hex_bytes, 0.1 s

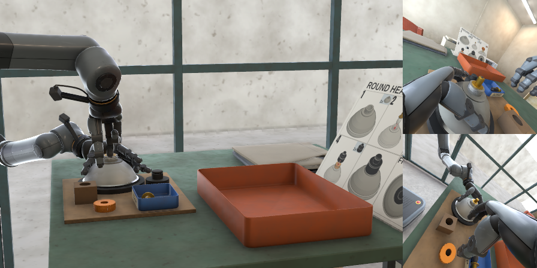R -220 265 1193, 1 100 2, -5 -2 100, 69, tips 17 4 124, 27 89 125, 6 90 125, -13 40 66. L -231 337 1358, 22 40 -89, -97 9 -20, 96, tips 21 16 121, 31 -120 117, 6 -109 123, -22 -144 97. Base. Camera 388, 0 18 98, 100 1 0

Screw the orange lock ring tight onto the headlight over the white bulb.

7FB7828B17F87EF74C460800800800800800800800800800800800800800800800800800800000800800800800800800800800800800800800800800800
